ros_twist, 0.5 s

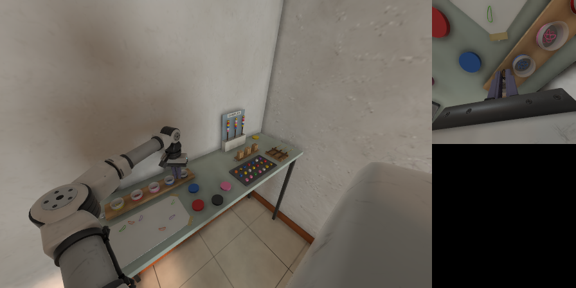R 775 -240 56, -1 1 -100, 65 76 0, 9. Base. Camera 241 -56 551, 67 -54 -51, -62 -78 0

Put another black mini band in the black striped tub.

twist: {linear: {x: 0.046, y: -0.071, z: -0.020}, angular: {x: 0.00, y: -0.01, z: 0.38}}
gripper: {position: 0.006}
cmd_vel: {linear: {x: 0.000, y: 0.000}, angular: {z: 0.000}}
